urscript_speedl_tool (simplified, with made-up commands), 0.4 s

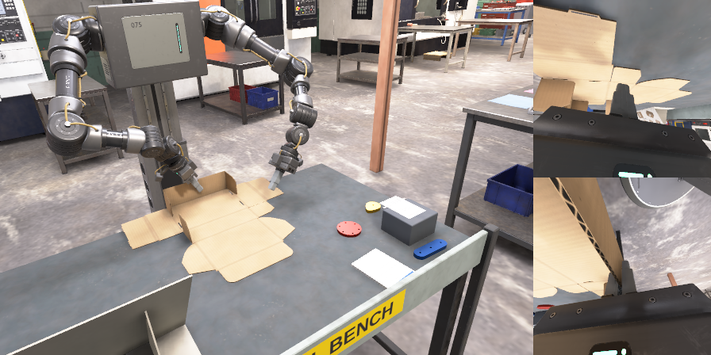R -289 625 1177, 40 88 25, -54 0 84, 3. L -13 616 1140, -48 75 -45, 57 -12 -81, 0. Base. Camera 680, -2 45 89, 100 5 0

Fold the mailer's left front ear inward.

right: speedl(in_tool([-0.055, -0.002, -0.106, 0.00, 0.00, 0.00]), a=5)
right: rq_move(255)
left: speedl(in_tool([0.061, 0.032, 0.063, 0.01, -0.13, -0.02]), a=5)
left: rq_move(255)
set_base([0.000, 0.000, 0.000])
